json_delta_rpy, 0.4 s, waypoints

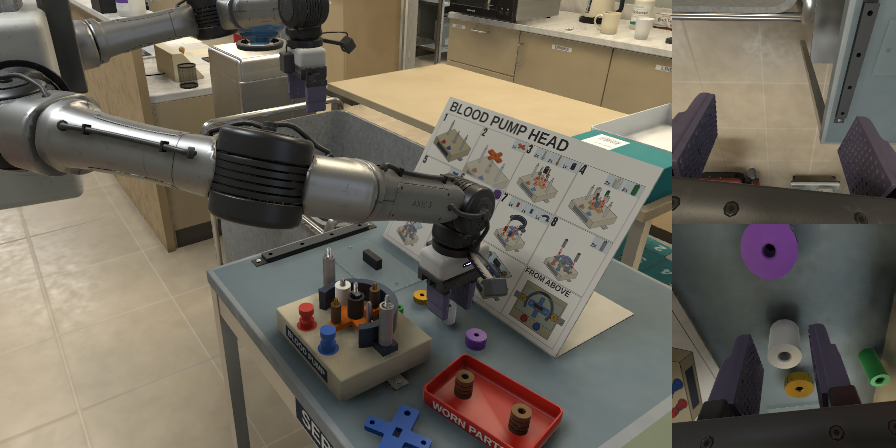R 586 -460 35, 0 0 -100, -99 -17 0, 38. L 520 -8 250, 0 0 -100, 0 -100 0, 94. Base. Camera 156 -1045 563, 33 81 -48, 92 -38 -1

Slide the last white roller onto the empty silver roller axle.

{"right": {"position": {"x": -0.3, "y": -0.1, "z": 0.2}, "rotation": {"roll": 0.0, "pitch": 0.0, "yaw": -0.1}, "grip": 0.00}, "base": {"forward": 0.0, "left": 0.1, "turn_left": 0.0}}
